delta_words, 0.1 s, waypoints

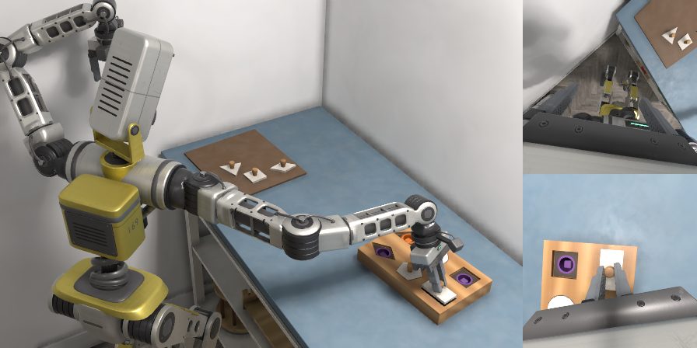R 415 1139 1139, 30 93 -23, -61 0 -79, 16. L -421 836 1648, 0 100 0, 92 0 -39, 110. Base. Camera 1214, -1 58 82, 100 1 0

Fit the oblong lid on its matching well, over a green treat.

R right 1 down 6 away 1 close 6 B499500500
